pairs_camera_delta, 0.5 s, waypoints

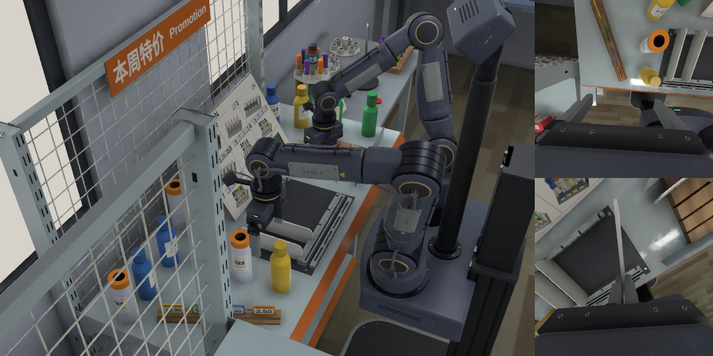R 166 -56 1820, 3 77 64, 82 -38 42, 3. L 0 131 1395, 2 77 63, 43 -58 69, 110. Base. Camera 1278, -2 -77 -64

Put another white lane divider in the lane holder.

R: position x=-65 y=+95 z=-40 rotation rx=-0.9 ry=-20.7 rz=-16.3 grip=-3 | L: position x=+0 y=+0 z=+0 | base forward=+0 left=+0 turn_left=+0.0
